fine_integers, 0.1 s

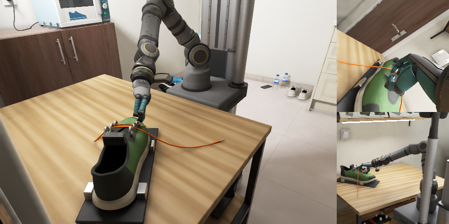R 582 171 902, 41 15 -90, 68 61 42, 6, tips 15 26 90, 15 52 91, 5 37 62. Base. Camera 893 537 1193, -66 -57 -48, -64 77 -4
58200,17073,90213,11810,25225,4622,571,1466,2610,8992,1527,5201,9145,511,3682,6201,0,0,0

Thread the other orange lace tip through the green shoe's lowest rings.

58568,17481,89288,11702,25098,4764,560,1473,2617,8992,1527,5181,9144,512,3696,6178,-3,15,2
